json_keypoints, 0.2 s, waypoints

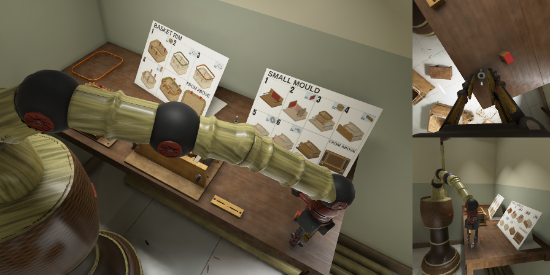R 729 -414 19, -1 1 -100, 99 16 0, 31. Base. Camera 263 -578 869, 34 57 -75, 89 -45 6
{"arm": {"points": [729.4, -415.0, 139.1, 703.7, -418.0, 19.2, 753.9, -409.9, 19.0]}, "base": [0.0, 0.0, 0.000]}

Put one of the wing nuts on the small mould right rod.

{"arm": {"points": [729.3, -414.2, 131.0, 704.2, -417.5, 11.0, 754.5, -409.7, 11.0]}, "base": [0.6, 0.1, 0.000]}
